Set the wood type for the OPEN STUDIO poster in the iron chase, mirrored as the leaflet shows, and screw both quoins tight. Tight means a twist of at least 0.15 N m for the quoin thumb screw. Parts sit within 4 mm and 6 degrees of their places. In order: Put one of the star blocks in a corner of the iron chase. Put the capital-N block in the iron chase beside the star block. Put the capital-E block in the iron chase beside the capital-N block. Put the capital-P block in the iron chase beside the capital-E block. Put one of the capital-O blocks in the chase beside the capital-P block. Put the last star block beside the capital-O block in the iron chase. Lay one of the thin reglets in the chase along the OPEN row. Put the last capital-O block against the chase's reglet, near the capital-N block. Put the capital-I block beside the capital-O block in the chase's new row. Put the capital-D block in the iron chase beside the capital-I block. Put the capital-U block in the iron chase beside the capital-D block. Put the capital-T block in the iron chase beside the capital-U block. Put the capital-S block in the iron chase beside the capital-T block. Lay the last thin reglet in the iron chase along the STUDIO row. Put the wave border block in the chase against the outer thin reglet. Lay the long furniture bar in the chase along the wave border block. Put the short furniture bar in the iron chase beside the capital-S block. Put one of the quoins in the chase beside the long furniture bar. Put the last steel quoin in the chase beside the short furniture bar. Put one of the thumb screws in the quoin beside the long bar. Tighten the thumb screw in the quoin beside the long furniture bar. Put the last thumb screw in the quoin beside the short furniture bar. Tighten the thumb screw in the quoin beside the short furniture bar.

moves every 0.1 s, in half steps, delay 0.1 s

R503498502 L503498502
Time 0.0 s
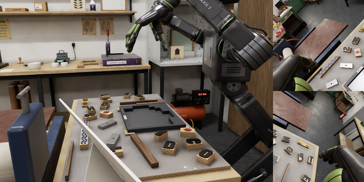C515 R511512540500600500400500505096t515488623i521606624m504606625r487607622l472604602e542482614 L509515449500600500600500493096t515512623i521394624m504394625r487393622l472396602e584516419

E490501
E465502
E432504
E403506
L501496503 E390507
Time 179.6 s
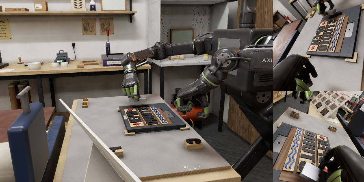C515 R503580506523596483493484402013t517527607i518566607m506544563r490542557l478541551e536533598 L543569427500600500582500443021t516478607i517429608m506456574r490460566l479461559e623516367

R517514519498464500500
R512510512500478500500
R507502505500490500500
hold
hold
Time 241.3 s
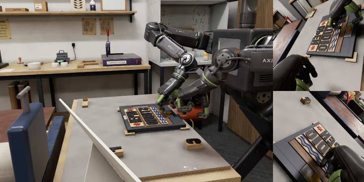C515 R534583484499600499410499456024t516520606i516574608m506544573r490540565l479539559e523504558 L543569427500600500582500443021t516478607i517429608m506456574r490460566l479461559e623517367

R479462516500502500500t501500500m500500501e511470530
R458474529500504500500e512482547
R437488541500508500500
R421496552500510500500
R407498560500510500500
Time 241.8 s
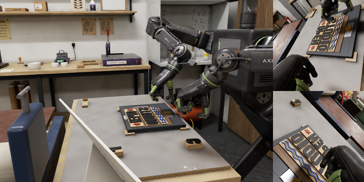C515 R525575489499600499409499459023t517521606i517573607m506544574r490540566l479539559e526498568 L543569427500600500582500443021t516478607i517429608m506456574r490460566l479461559e623517367

R403498563500510500500e520504569
R403498563500510500500e520502557
R401496563500512500500e518506548
R401496563500512500500e515508539
R400498565500512502500e513508531
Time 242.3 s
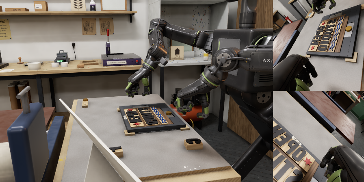C515 R502575504500600499406500466023t517521606i517573607m506544574r490540566l479539559e531499586 L543569427500600500582500443021t516478607i517429608m506456574r490460566l479461559e623517367

R400498565500510502500
R403498563500510500500
R403498563500512500500
R403496563500512502500
R403496563502512502500e492508488
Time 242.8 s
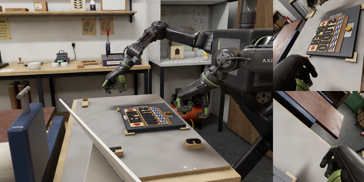C515 R471575522501600500403500478023t517521606i517573607m506544574r490540566l479539559e533502591 L543569427500600500582500443021t516478607i517429608m506456574r490460566l479461559e623517367

R403500563502512502500
R401506563500510502500
R407514560500510502500
R419522554500510502500
R435524541500508502500
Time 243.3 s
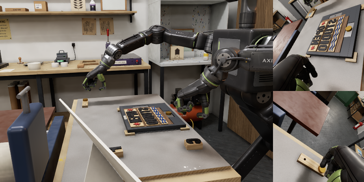C515 R445577539500600500401500488023t517521606i517573607m506544574r490540566l479539559e529509586 L543569427500600500582500443021t516478607i517429608m506456574r490460566l479461559e623517367

R454524528500506502500
R472518517
R488508508502502500500
R500500502
hold
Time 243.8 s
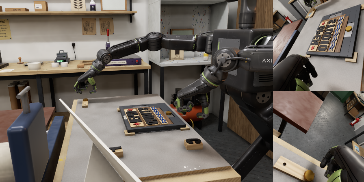C515 R433582546500600500400500492023t517521606i517573607m506544574r490540566l479539559e525517579 L543569427500600500582500443021t516478607i517429608m506456574r490460566l479461559e623517367

hold
hold
hold
R502498498
hold
hold
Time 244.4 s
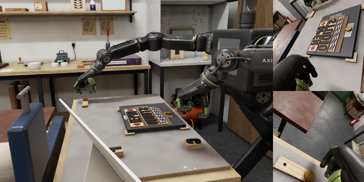C515 R433582545500600500400500492023t517521606i517573607m506544574r490540566l479539559e525517579 L543569427500600500582500443021t516478607i517429608m506456574r490460566l479461559e623517367

R502496500
hold
hold
R500502498500498502500t500503500i500497500m500500499r500500499
R497506493t500502500i500498500m499500500r499500500
R497514493500498500500t500503499i500497499m500500499r500500499
